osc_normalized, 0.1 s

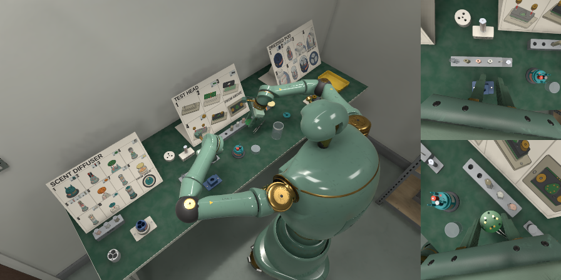R 534 -79 941, 18 29 -94, 84 -54 0, 45. L 465 263 1004, 34 -7 -94, -21 -98 0, 24. Base. Camera -147 659 2090, 50 -34 -79, -62 -78 -6

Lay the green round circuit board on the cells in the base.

[-0.066, 0.122, -0.002, -0.001, 0.006, -0.009, 0.35, 0.000, 0.000, 0.000, 0.000, 0.000, 0.000, 0.57, 0.000, 0.000, 0.000]
